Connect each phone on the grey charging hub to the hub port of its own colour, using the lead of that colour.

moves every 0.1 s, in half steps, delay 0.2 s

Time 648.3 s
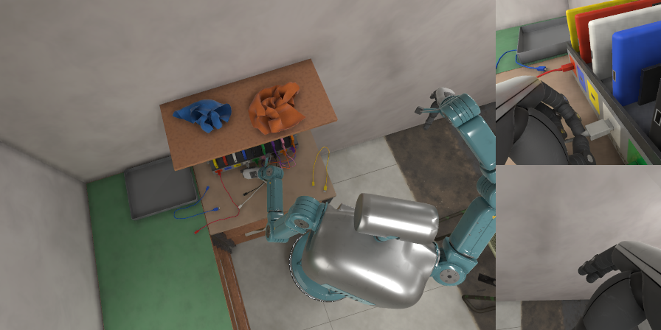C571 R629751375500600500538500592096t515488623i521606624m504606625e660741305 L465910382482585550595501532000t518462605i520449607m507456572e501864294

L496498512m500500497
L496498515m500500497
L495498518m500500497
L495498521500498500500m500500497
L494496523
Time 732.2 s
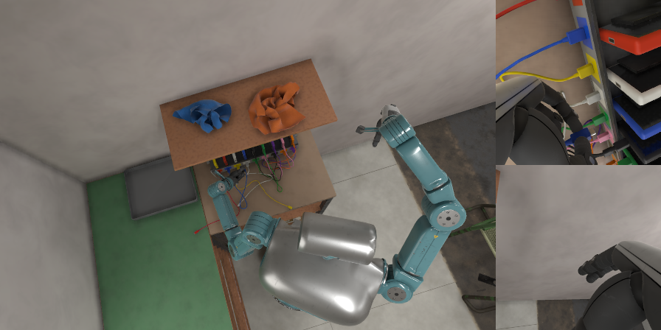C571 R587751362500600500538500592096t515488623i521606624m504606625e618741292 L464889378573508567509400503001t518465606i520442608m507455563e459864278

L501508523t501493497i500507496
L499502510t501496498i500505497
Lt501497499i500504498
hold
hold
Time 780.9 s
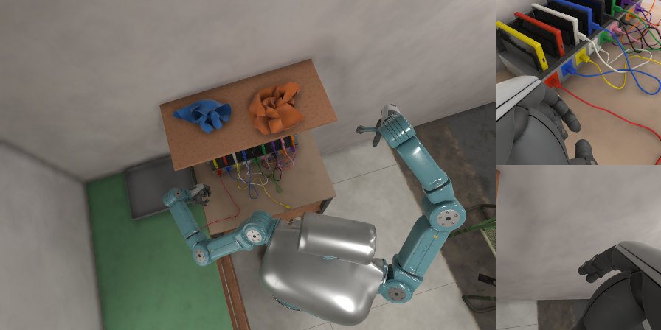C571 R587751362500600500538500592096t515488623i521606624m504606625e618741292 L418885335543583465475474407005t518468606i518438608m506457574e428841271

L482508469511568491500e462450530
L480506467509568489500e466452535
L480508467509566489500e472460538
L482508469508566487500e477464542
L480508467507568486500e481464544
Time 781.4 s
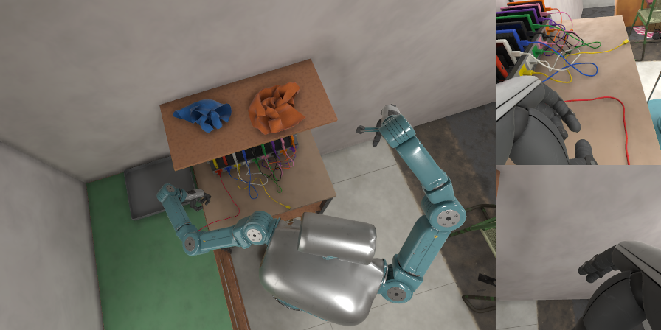C571 R587751362500600500538500592096t515488623i521606624m504606625e618741292 L412888326522586453420489441005t518468606i518438608m506457574e418829282

L482508469506568487500e485468542
L486512468502568492500e490474531
L490518468501568494500e490474524
L495522467501568497500e492476513
L497524466500568500500e494482502
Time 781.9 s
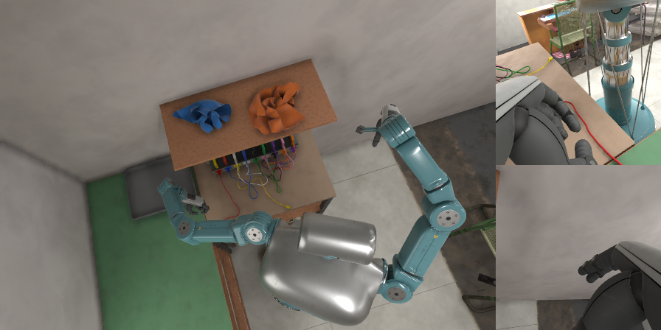C571 R587751362500600500538500592096t515488623i521606624m504606625e618741292 L407890318504586450400499491005t518468606i518438608m506457574e415822290

L498524468500570500500e495486496
L496524469500568500500
L495524467502568499500
L493528468502562499500e498494479
L490534468500550500500e502504484
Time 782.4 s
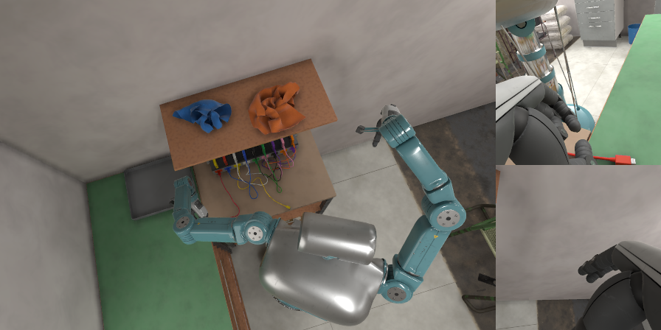C571 R587751362500600500538500592096t515488623i521606624m504606625e618741292 L404897309472587458418501557005t518468606i518438608m506457574e413817290

L488536475500532500500
L486536483500516500500
L486526490
L493512497
L499502498
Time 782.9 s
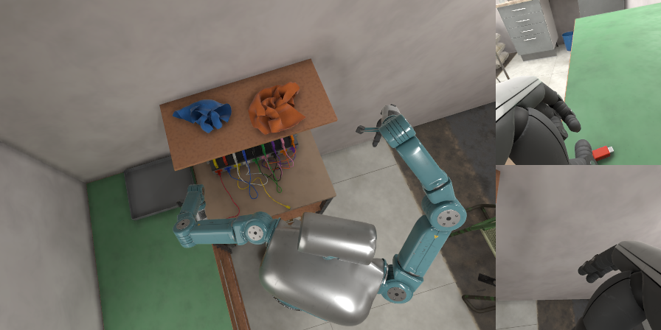C571 R587751362500600500538500592096t515488623i521606624m504606625e618741292 L401905303461587470440501580005t518468606i518438608m506457574e413818288

hold
hold
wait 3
L498498501
hold
hold
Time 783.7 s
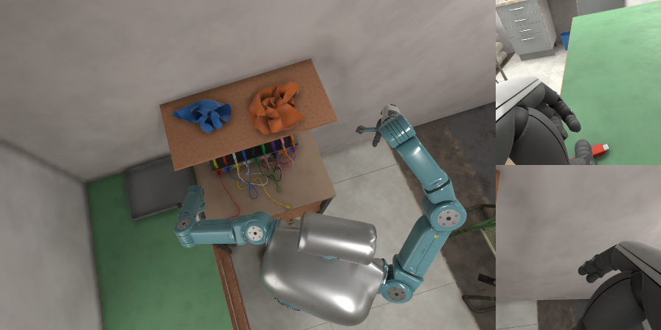C571 R587751362500600500538500592096t515488623i521606624m504606625e618741292 L400906302460587470440501580005t518468606i518438608m506457574e414819288

hold
L503514501500506500500
L503526498500510500500
L499532496500508500500
L496530493500504500500
L491528494
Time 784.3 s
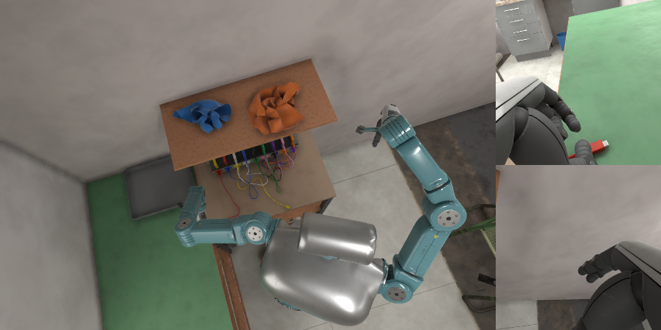C571 R587751362500600500538500592096t515488623i521606624m504606625e618741292 L400909302459587471443501582005t518468606i518438608m506457574e414820289

L490524492
L490520492
L492516496t500497500i500503500
L496510498t500495500i501505500
hold
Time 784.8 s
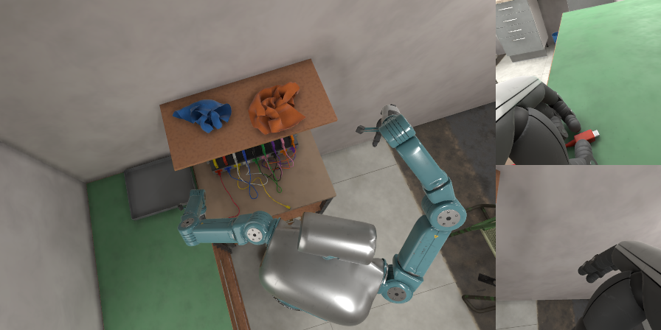C571 R587751362500600500538500592096t515488623i521606624m504606625e618741292 L398915301459587472445501583005t518468606i518438608m506457574e416825290

L499508498t499499500i500504500
L499510498t499500499i500502499m500500499
Lt500496498i501504498m500500497
Lt500493497i501506497
Lm500500497
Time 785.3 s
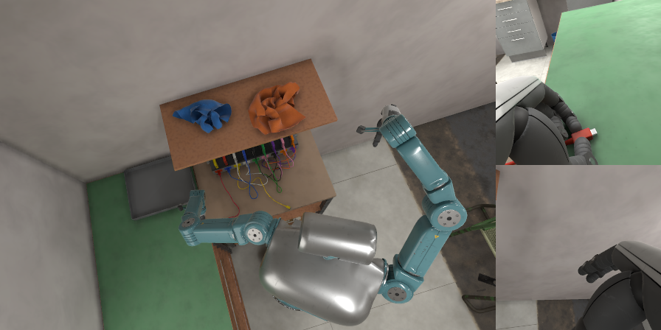C571 R587751362500600500538500592096t515488623i521606624m504606625e618741292 L398916300459587472445501583001t518465606i518442607m506457574e416826290

Lt500493497i501507497m500500497
Lm500500497
hold
L497506499m500500497
L497504499
L497500499
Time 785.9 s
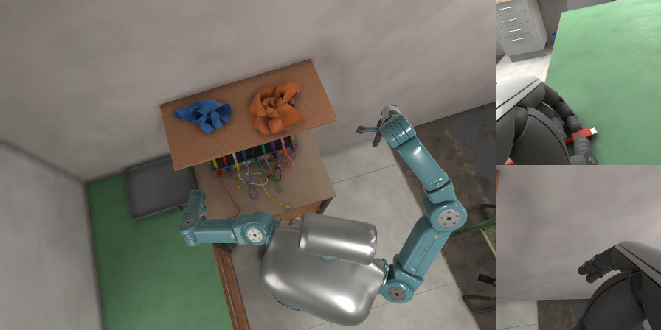C571 R587751362500600500538500592096t515488623i521606624m504606625e618741292 L398916300459587472445501583001t519465605i519442607m506457568e416826290

L500496500m500500497
L504490502
L507480507500498500500t500495498i500505498
L511472512500492500500t500498499i500502499m500499498
L512464518500478500500
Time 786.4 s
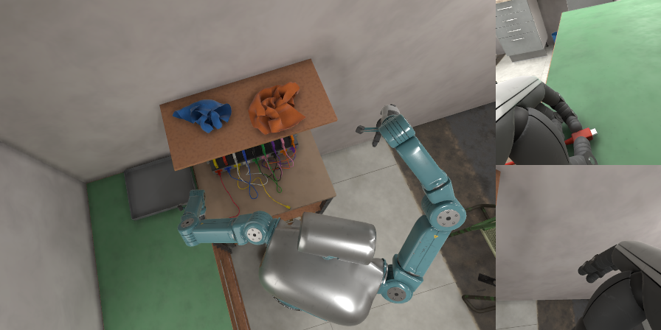C571 R587751362500600500538500592096t515488623i521606624m504606625e618741292 L398915300459587472445501583001t518465605i519442607m506456564e416825290

L511458527500458500500
L511452534500442500500t500497499i500503499m500499500
L510450537500436500500
L508450538500434500500t500496499i500504498
L507450536498432501500t500495499i501505498
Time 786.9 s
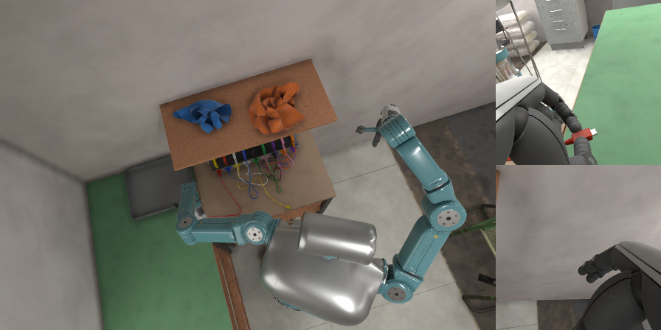C571 R587751362500600500538500592096t515488623i521606624m504606625e618741292 L402904307470587460420500561001t518465605i518442607m506455563e415822291

L509454535498432501500t500494498i501506497
L511460534499434503500
L513470534501434504500t501493497i502507496
L515480533500434507500t501492496i502508495
L517486532497434509500t501493497i501507496
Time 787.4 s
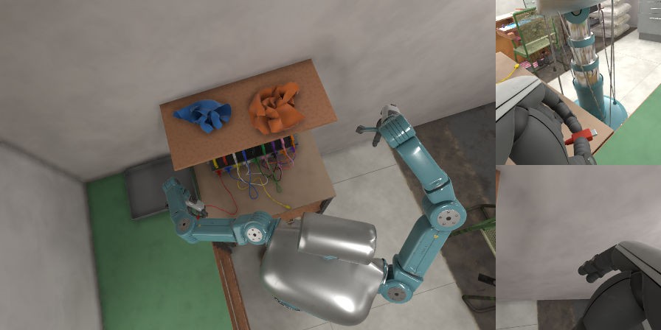C571 R587751362500600500538500592096t515488623i521606624m504606625e618741292 L406891317500587450400498498001t518465606i518442608m506455563e415822290

L518488531495432511500t501494497e502502463
L520490533495432511500t501493497
L520490533495434511500t501492496i502508495
L520490530494434509500i502508496
L520488530493434507500
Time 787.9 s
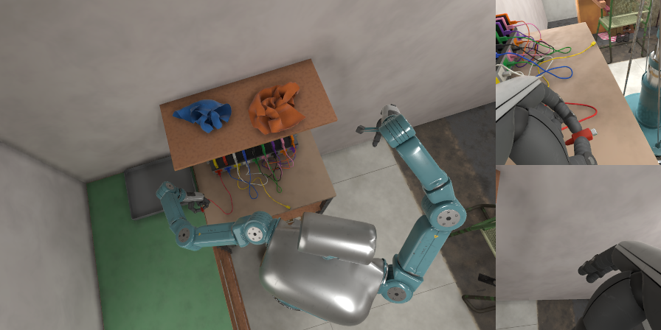C571 R587751362500600500538500592096t515488623i521606624m504606625e618741292 L411888325522586453420489442001t518465606i518442608m506455563e416824281

L518488531492434506500e523526451
L518490531492432506500e525530452
L521490532489432505500e530534456
L520490530488434503500e528528462
L521492532482436502500e518516473
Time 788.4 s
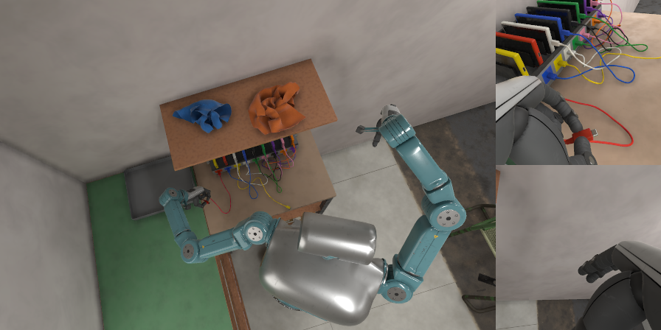C571 R587751362500600500538500592096t515488623i521606624m504606625e618741292 L416886333540585464462480410001t518464606i519442608m506455563e420828271

L520498530474438501500
L521500532467442498500
L521502532463444496500
L520504530461446492500
L520506530462446487500
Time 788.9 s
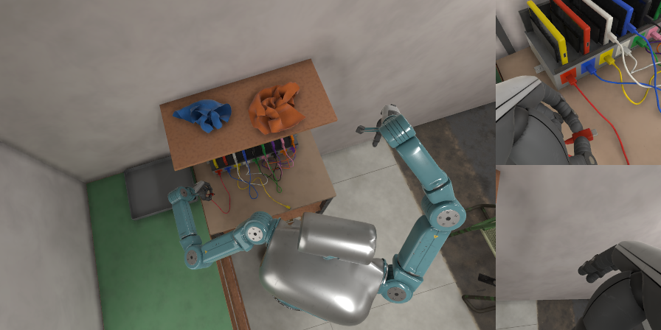C571 R587751362500600500538500592096t515488623i521606624m504606625e618741292 L423884343558577473518455412001t518464606i519442608m506455563e422830267

L520504530464446483500
L521504532465444480500
L521504532466444477500
L521504532469446472500
L520504530473446470500
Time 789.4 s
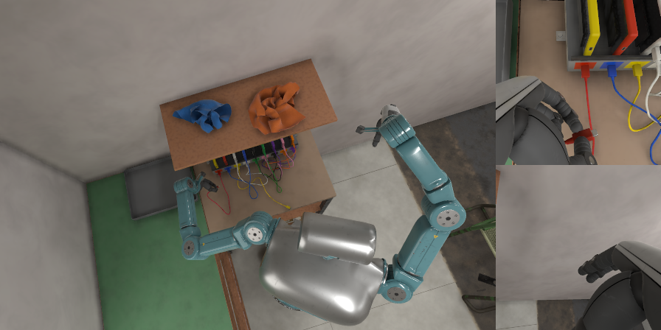C571 R587751362500600500538500592096t515488623i521606624m504606625e618741292 L429885350578560482542429444001t518464606i519442608m506455563e420830274

L520504530476446468500
L523506530479444468500
L522508533484444465500
L523514535489444466500
L523522538493442468500
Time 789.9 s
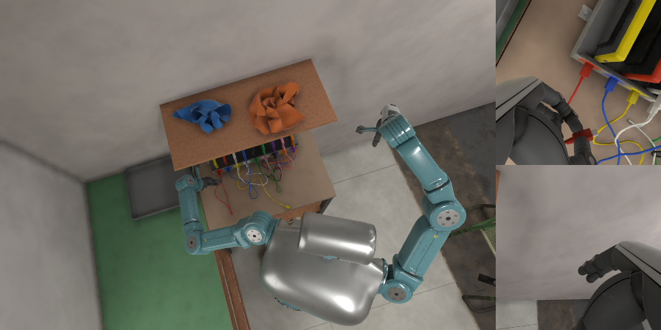C571 R587751362500600500538500592096t515488623i521606624m504606625e618741292 L436885361593532518534407486001t518464606i519442608m506455563e423836279

L524524539499440469500
L524526539503438472500
L522526540505442475500
L518522541507450478500t501494497i500507496e549540487
L511516534506464484500t502497498i500505497m500500499
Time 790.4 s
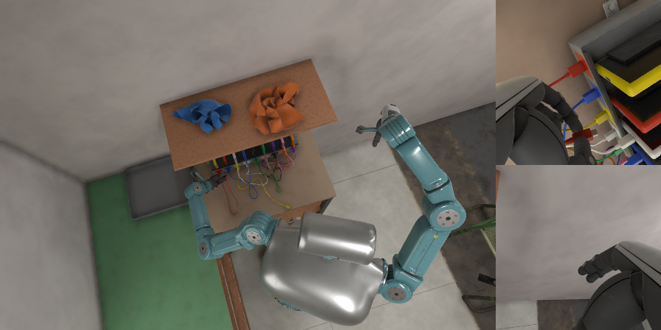C571 R587751362500600500538500592096t515488623i521606624m504606625e618741292 L441890373576508564511401499001t518464606i519442608m506455563e435849275

L504510524503482491500t501497499i500504498
L500504514501492497500m500501500
L499502506500498500500
L498500501m500500501
hold
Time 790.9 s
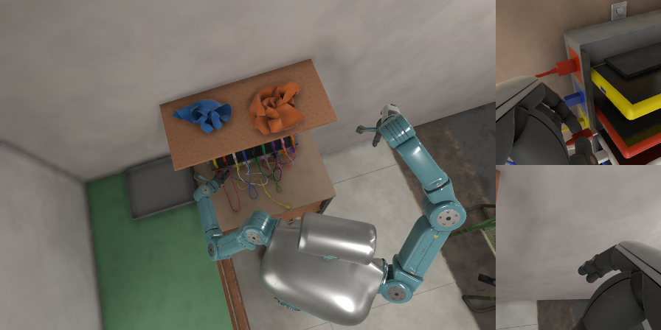C571 R587751362500600500538500592096t515488623i521606624m504606625e618741292 L442892379564501577503400498001t519465606i518442608m506455563e440853275

hold
L498498501500502500500
L495496503502504499500
L492496503502504499500
L492496503502504499500
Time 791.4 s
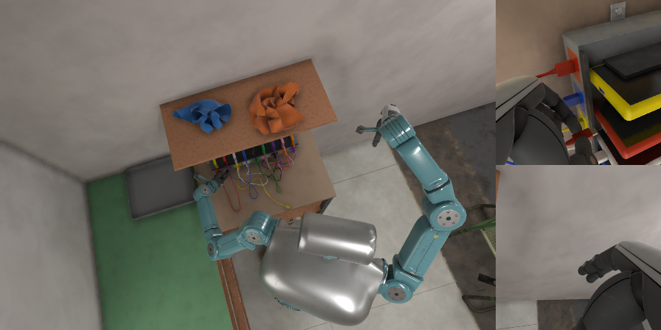C571 R587751362500600500538500592096t515488623i521606624m504606625e618741292 L442892379565500576503400498001t519465606i518442608m506455563e439853275

hold
L498498501500502500500
hold
hold
hold
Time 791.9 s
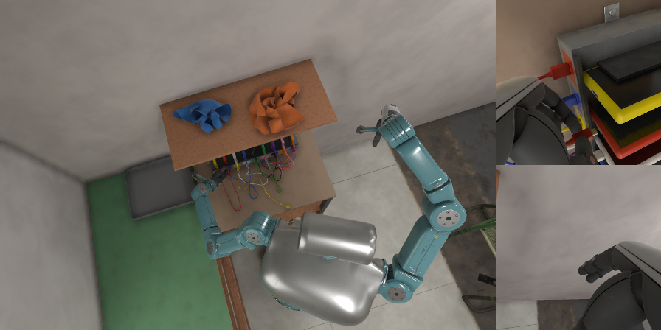C571 R587751362500600500538500592096t515488623i521606624m504606625e618741292 L440891380567499574502400497001t519465606i518442608m506455563e438852277

L501502502
L499502503
L499502506
L499500506
L499500506
L498500504
hold
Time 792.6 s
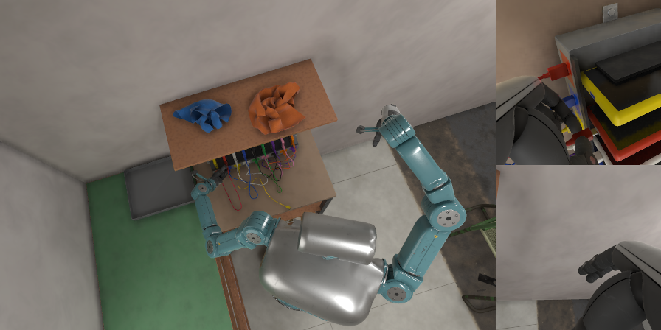C571 R587751362500600500538500592096t515488623i521606624m504606625e618741292 L440892380567499574502400497001t519465606i518442608m506455563e438852278

hold
L501498504t500496498
L501498504497500499500t500493497i501507496m500500501
L500498507497498499500t501490495i502510494
L498498508496496498500t501488494i502512493m501500500
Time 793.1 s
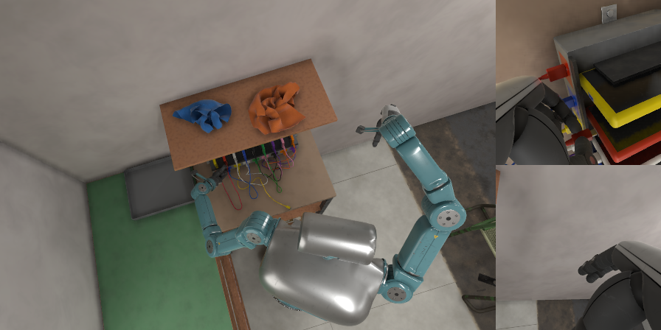C571 R587751362500600500538500592096t515488623i521606624m504606625e618741292 L440892381567499574502400497001t519465606i518442608m506455563e438852279

L498496508493498493500t502486493i503513492m500500499
L498496508492500491500t502485492i503515491
L500498507503500505500t503483491i504516490
L500502507514498517500
L499500506509500511500
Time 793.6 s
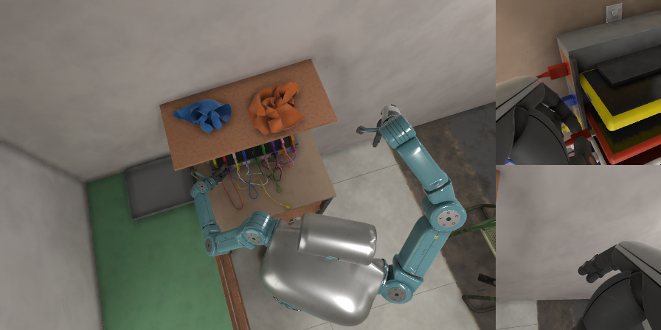C571 R587751362500600500538500592096t515488623i521606624m504606625e618741292 L440891381566501575498400502001t518465606i518442608m506455563e437851280

L499498506498500497500
hold
L499500506498500497500
hold
hold
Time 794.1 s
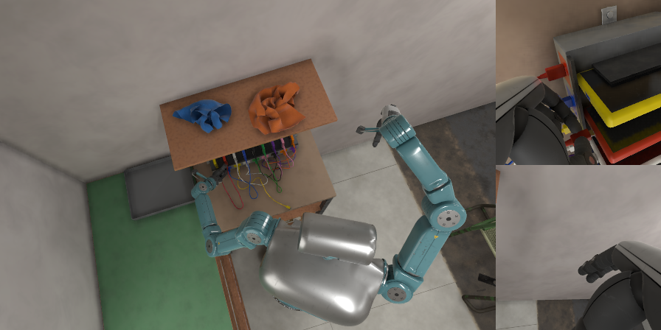C571 R587751362500600500538500592096t515488623i521606624m504606625e618741292 L440891382566501575502400499001t518465606i518442608m506455563e438852279

L500502507509498496500
L499502510514496496500
L499498510498496501500
L498494508480498506500
L498496508488500503500
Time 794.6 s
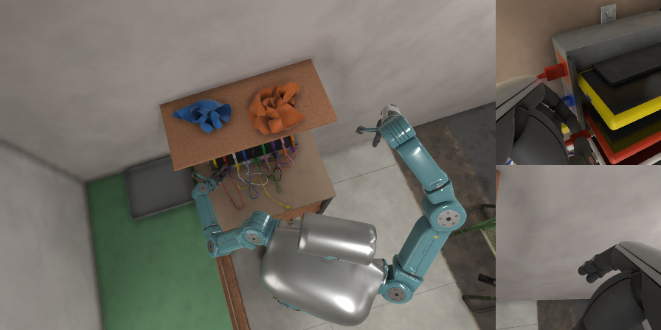C571 R587751362500600500538500592096t515488623i521606624m504606625e618741292 L440892382565496576500400494001t518465606i518442608m506455563e440854279

L498500508506500498500
hold
hold
hold
Lt502487493i503513493
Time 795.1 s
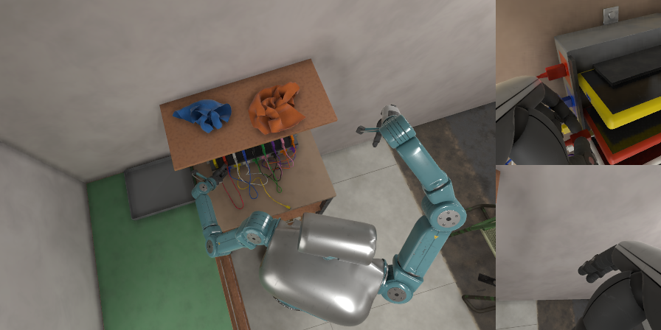C571 R587751362500600500538500592096t515488623i521606624m504606625e618741292 L440892382564500577502400499001t518464606i518442608m506455563e438852279

L499500506t501495498i501505498
L501500504t500501500i500499500
L501500502502502499500t500502500
L506500494498512497500t500503501i499498500
L509502484492522496500i500498500
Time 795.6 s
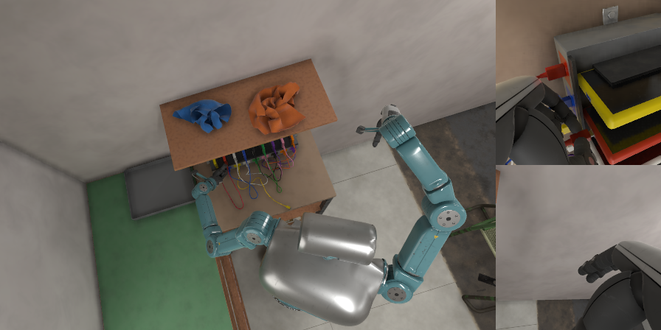C571 R587751362500600500538500592096t515488623i521606624m504606625e618741292 L440892382564500577502400498002t518465606i518441608m506455563e438852278

L513504479491528497500t500501500
L512504478491526497500t500497500i501503500m500501511
L508502487493518497500t500494499i501505500
Lt500495500
L499500503i500505500
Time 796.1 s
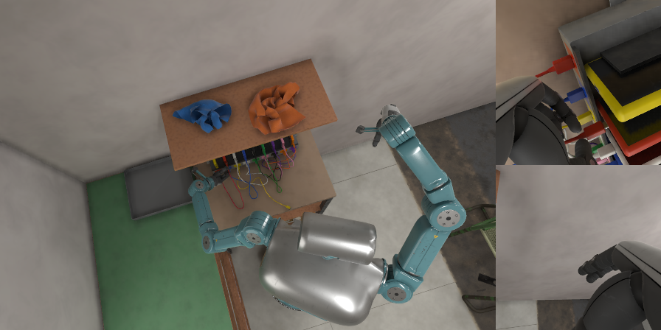C571 R587751362500600500538500592096t515488623i521606624m504606625e618741292 L443892377578502562498400505001t518465607i519442608m506457571e434849283

L499500503i500505500m500500501
L499500503t500501500i500505500
L499500503t500499498i500503498
Lt501494496i502507496m500500497
Lt501491495i502508495
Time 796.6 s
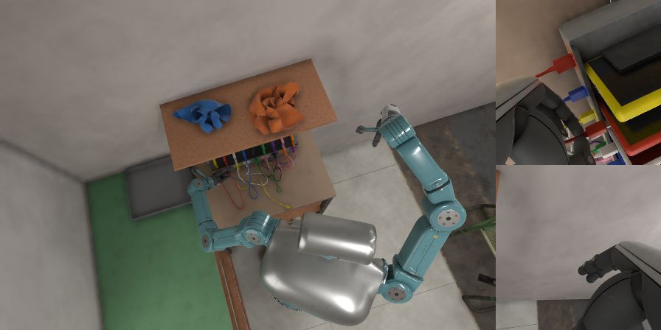C571 R587751362500600500538500592096t515488623i521606624m504606625e618741292 L443892377579502562498400505000t517464607i519447609m506456574e434849283

Lm500500497
Lt501491496i500509495m500500497
Lt501491495i500509494m500500497
L499498506497500499500t501490495i499509494m500500497
L497498509493500500500m500500497
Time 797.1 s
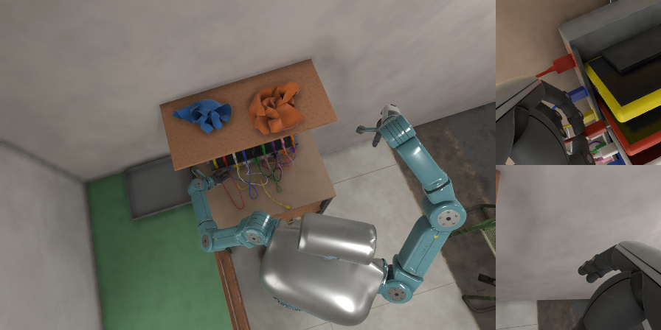C571 R587751362500600500538500592096t515488623i521606624m504606625e618741292 L443892377579502562498400505000t517462606i523448608m506456570e434849283

L497498509488500501500t502490495i500510494m500500497
L496496512488500501500m500500497
L494496513490500499500m500500497
L492496517492500498500
L492494520492498498500
